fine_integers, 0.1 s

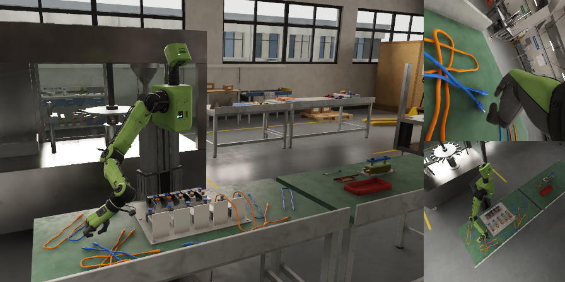R 308 -593 904, -42 -7 -91, 5 -100 5, 8, tips 18 30 106, 18 64 108, 7 43 74, -10 40 66. Base. Camera 1580 -1075 1629, -73 64 -24, 66 75 1
30787,-59256,90366,30102,517,-6599,845,1760,3014,10621,1796,6375,10785,658,4342,7442,-1011,4026,6645,0,0,0

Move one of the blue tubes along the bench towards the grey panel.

30579,-59257,90077,30168,142,-6552,832,1766,2979,10680,1793,6388,10792,658,4344,7453,-1011,4025,6655,3,0,2
